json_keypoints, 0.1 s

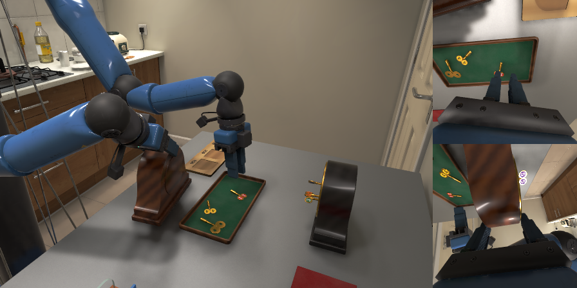R 484 81 156, -10 76 -64, -99 -13 0, 65. L 639 198 69, 14 -2 -99, 26 97 2, 20. Base. Camera 891 -471 493, -38 82 -44, 91 42 0
{"right": {"points": [495.9, -9.7, 233.7, 526.4, 87.0, 156.5, 441.7, 75.8, 156.4]}, "left": {"points": [622.2, 199.8, 188.2, 643.7, 217.1, 69.6, 633.3, 178.2, 68.9]}, "base": [0.0, 0.0, 0.000]}

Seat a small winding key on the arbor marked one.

{"right": {"points": [496.5, -9.7, 231.5, 522.2, 86.5, 154.2, 445.6, 76.0, 154.2]}, "left": {"points": [638.0, 187.3, 173.4, 645.8, 206.2, 53.4, 633.9, 167.7, 53.4]}}
